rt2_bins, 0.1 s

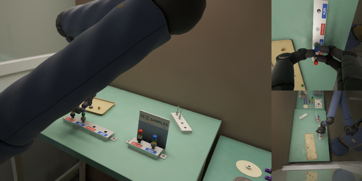R 422 -527 78, 1 0 -100, -69 73 -1, 5, tips 0 -15 158, 15 14 160, -15 11 158. Base. Camera -394 -479 501, 88 -30 -37, -28 -95 9

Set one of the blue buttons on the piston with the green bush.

0 128 128 127 128 128 128 255 128 128 128 128 127 128 128 127 128 128 128 128
